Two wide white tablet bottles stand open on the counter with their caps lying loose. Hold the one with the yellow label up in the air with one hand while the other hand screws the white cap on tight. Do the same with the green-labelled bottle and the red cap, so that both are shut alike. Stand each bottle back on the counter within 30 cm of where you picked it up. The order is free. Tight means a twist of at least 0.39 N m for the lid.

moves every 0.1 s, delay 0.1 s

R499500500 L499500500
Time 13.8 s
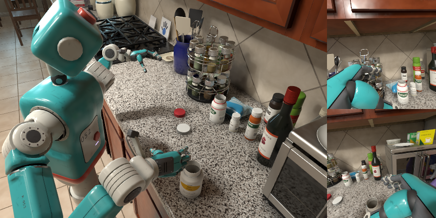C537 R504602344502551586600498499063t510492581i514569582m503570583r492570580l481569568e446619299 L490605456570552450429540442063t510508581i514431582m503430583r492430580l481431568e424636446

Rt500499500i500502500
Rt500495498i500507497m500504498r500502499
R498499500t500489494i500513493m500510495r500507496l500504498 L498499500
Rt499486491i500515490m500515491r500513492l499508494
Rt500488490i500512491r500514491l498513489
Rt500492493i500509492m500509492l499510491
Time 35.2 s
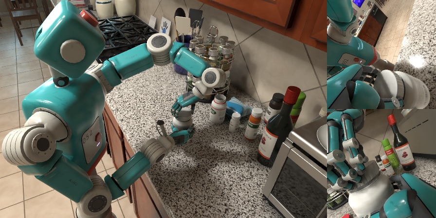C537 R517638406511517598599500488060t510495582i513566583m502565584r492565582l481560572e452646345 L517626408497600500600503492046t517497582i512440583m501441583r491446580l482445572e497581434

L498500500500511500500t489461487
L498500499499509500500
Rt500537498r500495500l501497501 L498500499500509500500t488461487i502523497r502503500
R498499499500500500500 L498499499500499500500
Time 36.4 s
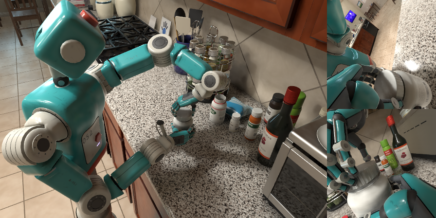C537 R517638406513517598599500487059t509496582i513565583m503564584r491564581l481558572e451647345 L517625408497600500598503478047t513497582i514440583m503440583r492445580l482445572e498581433

Rr501495500l500503499
Lt493461487i499522497r502506499
hold
hold
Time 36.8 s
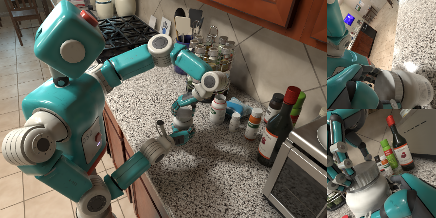C537 R517638406513517598599500487058t509497583i514565583m503564584r491563581l481559572e451646345 L517625408497600500597503475047t511497582i515440583m503440583r492444581l482445572e498581433

Rt500518501i500492501m500492500r500497500
Rt500499500i499500500m500499500r500500501l500499500
Rt500498499i500502499m500502500r500502500l500501499
Rt500496499i500504499m500504500r500504500l500504499
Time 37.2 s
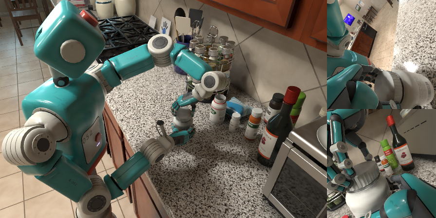C537 R517638406513517598599500487059t509496582i513566583m502565584r491564581l482559572e451647345 L517625408497600500597503475047t508497582i515441583m504439583r493443580l482445572e498581433

Rt500493496i501509495m500510496r500509497l499512495 Lt502462489i498521497m500513498r502507500
Rt500490495i501510495m500511495r500513494l499517490
Rt501492495i501509494m500508495r501511494l499516489 Lt511463490i498520497m499514498r501509500
Rt501496498i501507494r500506497l500508494 Lt513463490r500508500
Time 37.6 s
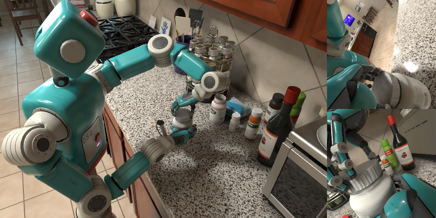C537 R517638406512517598599500488063t509487578i514575580m502576580r491575578l481571566e452646345 L517625408496600500597504475045t498496580i516442583m505438583r494439580l482445572e498581433

Ri500504497r500501499 Lt515463490
Ri500499499
Rt501500500i500498501e505497496 Lt511461488i497520497r500508500
Rt500500501
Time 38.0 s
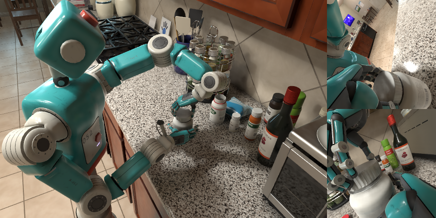C537 R517638406512517598599500488063t510485577i514579577m502578578r492578576l482574563e452646344 L517625407496600500597503475047t508497582i516441583m504439583r493442580l482445572e498581433

R498499500t500500501i500499501
R498499503t499500500e505497499
R498499506t500500499l500501499e506497499
R498499506e505497501 Lt500461488i498522497m500512498
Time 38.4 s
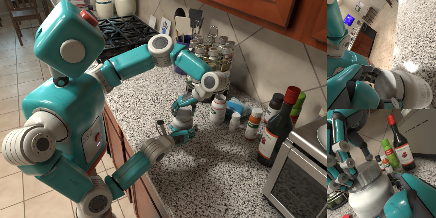C537 R517638407512517598599500488063t510485578i514577578m502578578r492578576l482575563e453646344 L517625407496600500597503475047t514497582i515440583m504440583r493444581l482445572e498581433

R497499504e504498501
hold
hold
Lt499461488
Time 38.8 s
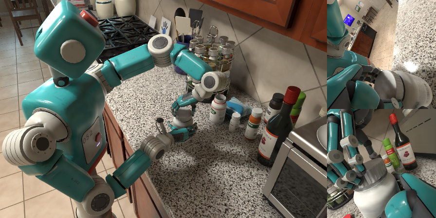C537 R516638409512517598599500488063t510485577i514577578m502578578r492578576l482574563e453645344 L517625408496600500597503475047t513497582i514440583m503440583r492444581l482445572e498581433

hold
Rt500504502i500494503m500496503r500496503l500495504
Rl500491506
Rt500504502i500494503m500495503r500496503
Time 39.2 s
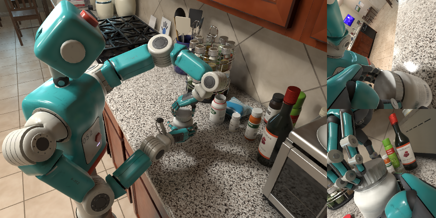C537 R516638409512517598599500488063t510485577i514576578m502577579r492577576l482574564e453645344 L517625407496600500597503475047t512497582i514440583m503440583r492444581l482445572e498581433

Ri500501500m500494503r500495503
Rt500502501i500502499m500494502r500494502l500496502
Rm500495501r500494501l499500500
Rt500503502m500495500r500494500l500501500
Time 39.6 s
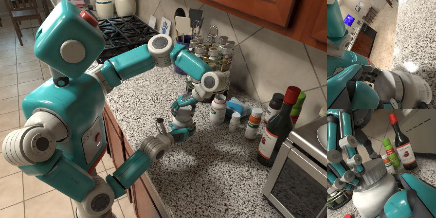C537 R517638409512517598599500488063t510489579i514574580m502570583r492571580l482566569e454645344 L517625408496600500597504475047t511497582i514440583m503440583r492443581l482445572e498581433

Rt500503502m500495500r500499500 Lt500462488r501506499
Rt500504502m501500500
Rt500508502i500496502m500498501r500497501l500499500
Rt501523503i500488504m500493501r500495501
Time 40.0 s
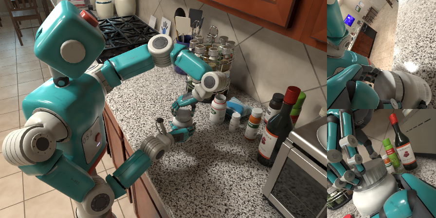C537 R516638409512517598599500488063t510490581i514575579m502568582r491569580l482567569e453645344 L517625408496600500597504475047t511497582i514440583m503440583r492443580l482445572e498581433

Rt502536499i500481504m500487500r500493501l500498501
Rt502537497i500481502m500485499r501492501l500497502 L498499500500500499500
Rt502538497i499481503m500482498r501491501l500496502
Rt501538497r501490501
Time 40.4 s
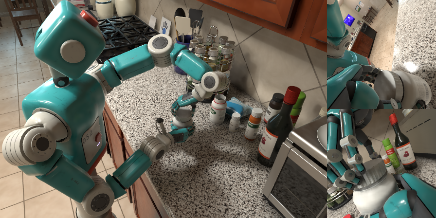C537 R516638409512517598599500488061t510497582i514568581m502567583r491568580l482566569e453645344 L517625408496600500597503475047t511497582i514440583m503440583r492443580l482445572e498581433

Rt501539497
Rm500484499
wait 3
R498499500 Lt499462488
Ri500484503m501484499r500491501
hold
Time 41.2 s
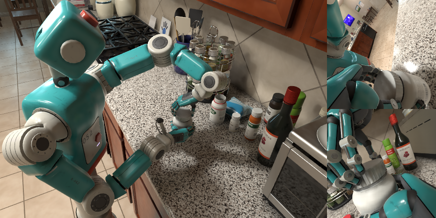C537 R516638409512517598599500488062t510496582i513568582m502566583r492567580l481565570e453645344 L517625408496600500597503475047t511497582i514440583m503439583r492443580l482445572e498581433

hold
L498500499t499479498i500511500m501507500r501503500
Lt501500500i500501500m500501500r500501500
Lt500502500i500498500m500498500r500498500l500498500
R498499500 Lt500504499i499496500m500496500r500496500l500497500
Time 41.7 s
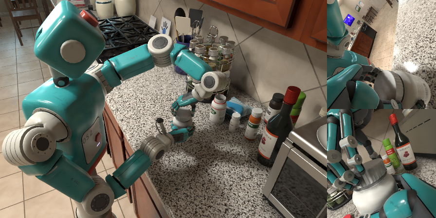C537 R516638409512517598599500488062t510496582i513569582m502566583r491567580l481565570e453645344 L517626408497600500597503475050t511499582i515439582m503439583r492443580l482445572e498581433

L498499499t499511498i499491499m500491500r500489500l500490497
Lt499512498i499493500r500488500l500489496
Rt499539497i501484503r501491501l500497501 Lt499507499r500492500l500491496
Lt499501500m500499499
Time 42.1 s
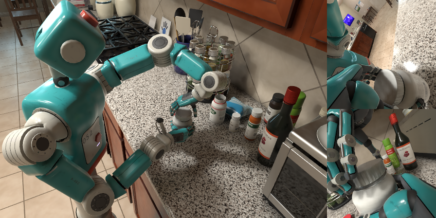C537 R516638409512517598599500488062t511495582i513569582m502566583r491567580l481564570e453645344 L517625408497600500597503475063t511509581i514430582m503430583r492431580l481434569e498581433

Lt500498501
Rl500499501 Lt500498501
hold
hold
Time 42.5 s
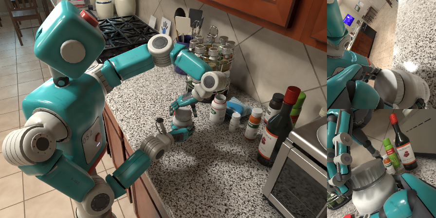C537 R516638409512517598599500488062t510495582i514569582m502566583r491567580l481564570e453645344 L517625408497600500597503475063t510508581i514430582m503430582r492430580l481432568e498581433

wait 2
L498492500500499500500
L497479501500496500500
Rt498539497i500485503 L497476505501485501500
L497486513503468503500
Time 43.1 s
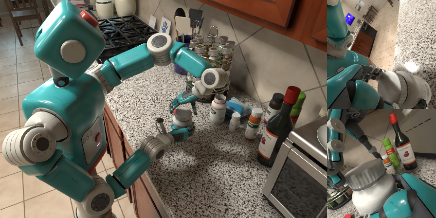C537 R516638409512517598599500488062t510495582i514569582m502566583r491567580l481564570e453645344 L517622408497600500597503477063t510507581i514430582m503430582r492430580l481432568e497580433

R500500493500501500500 L496498518504457504500
R504501481499503500500 L496506520504453504500
R507502468499506499500 L496508519504452503500
R509503459499508499500 L496509518504452503500
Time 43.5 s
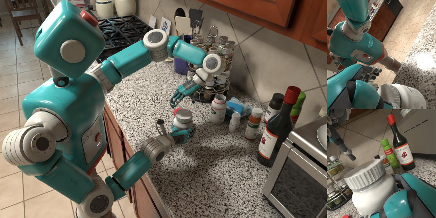C537 R517638405514518597599501486062t509495582i514569582m502566583r491567580l481565570e453645342 L516619415491600501594508532063t510507581i514430582m503430582r492430580l481432568e493581442

R510504454499508500500 L496509518503453504500
R511504453499508500500 L496509519503453504500
R512505453499508500500 L496508520504452504500
R512505454498508499500t500539497i500486502m500484499r501490501 L496508520504452504500
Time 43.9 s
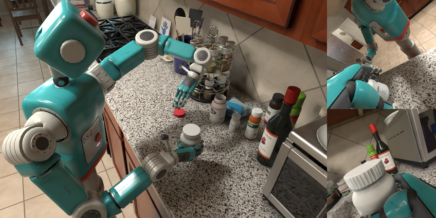C537 R523640387525519595597500475062t509495582i514569582m502566583r491567580l481565570e451645331 L516624423486599498551509586063t510507581i514430582m503430582r492430580l481432568e484586456

R512504453498509499500 L496509519504453504500
R511504453499509500500 L496509519503453504500
R511506454499508500500 L496509520502452504500e468544511
R511508456498508499500 L495510521500452503500e468540505
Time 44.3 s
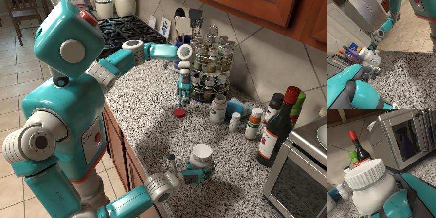C537 R529643367536521591593499463062t510496582i514568582m502566583r491567580l481565570e450641320 L515627431484598492484505599063t510507581i514430582m503430582r492430580l481432568e470600466

R510513462499507499500 L495510523498452502500
R506519473500504500500 L495510523496452501500
R503521483500502500500 L495511524495452501500
R501517490499501500500 L495511524495452501500
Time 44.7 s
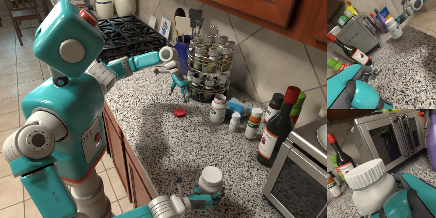C537 R533649352544522587589498455062t510496582i514568582m502566583r491567580l481565570e452634312 L514632441490597480423506564063t510507581i514430582m503430582r492430580l481432568e455617467

R500511495 L494510523495452501500
L494510522495453500500
L495510522495453500500
L495511523495452500500
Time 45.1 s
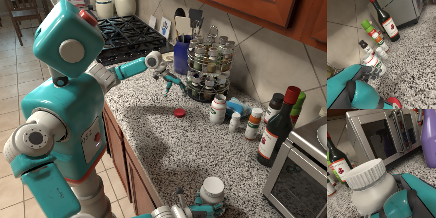C537 R534654349545523586589497454062t510496582i514568582m502566583r491567580l481565570e454631311 L512637452510595471401508490063t510507581i514430582m503430582r492430580l481432568e440626462

Rt500538498m501483500r501489502l499498501 L496512521495452500500
L497514519495453499500
L500518514495456499500
L502522508495461500500
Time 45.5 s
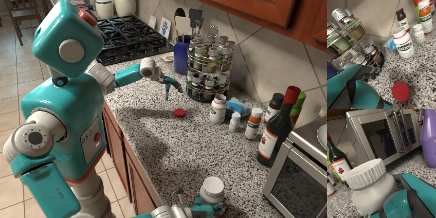C537 R534654349545523586589497454062t510495582i514568582m502566584r491567581l481565570e454631311 L512642460527593476424505435063t510507581i514430582m503430582r492430580l481432568e438631458

Ri500488503r501491501l500497501 L504522502497469500500e514512492
L504520499498477500500e513509494
L503514498499485499500
hold
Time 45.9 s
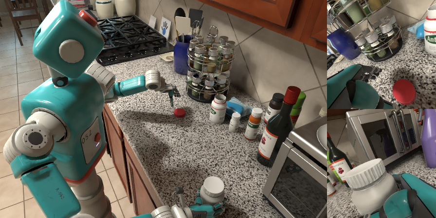C537 R534654349545523586589497454062t510495582i514569582m502566584r491567581l481564570e454631311 L514651462536592486462501408063t510507581i514430582m503430582r492430580l481432568e443637454

hold
L498499500500500500500
Rt498538498l500499501
L499499499
L499499499
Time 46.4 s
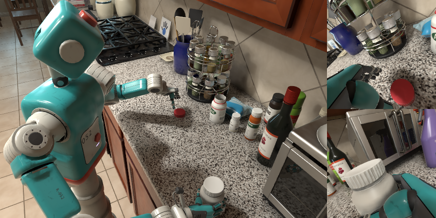C537 R534654349545523586589497454063t510495582i514570582m502566584r492567581l481564570e454631311 L514653462537592488467500405063t510507581i514430582m503430582r492430580l481432568e444638454

Rt499519502i500493502m500491500r500495501l500499501 L501505499t500496501i500504501m499503501r500503500l500502501
Rt501500500i500501500m500500501r499500500l500499500 L504516499500499501500t500486503i500509502m500505501
Rt500498500i500502499m500502500r500502500l500502499 L506522498t500494501i500505501m500504500
Rt500497499i500504497m500504498r500504499l500503499 L506523497499499500500t500501500i500499500m500501500
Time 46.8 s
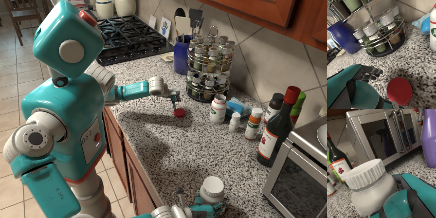C537 R534654349545523586589497454063t510492581i514572581m502567584r491567581l481564570e454631311 L516657461537592488468500405056t510501583i514436583m503433583r492433580l481433568e444638453

Rt500494497i500509494m500512494r501510495l499510494 L506519497
Rt500489493i500513491m500511493r500511494l500514489 L504514498
Rt499490493i500508495m500511493l500510492 L502508498
Rt499495496i500501499m500505496r500505497 L500503499
